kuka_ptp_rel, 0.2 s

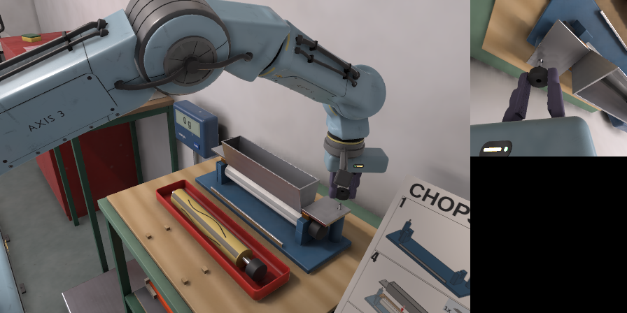R joints 23 62 20 59 -40 74 -75, 713 -161 141, 0 0 -100, -78 63 0, 25. Torso joints 579. Base. Camera 213 -495 533, 53 69 -49, 79 -61 1

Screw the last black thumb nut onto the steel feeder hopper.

PTP_REL {A1 -0.02, A2 0.01, A3 -0.06, A4 0.04, A5 0.06, A6 -0.10, A7 0.28}
GRIP(0.0)
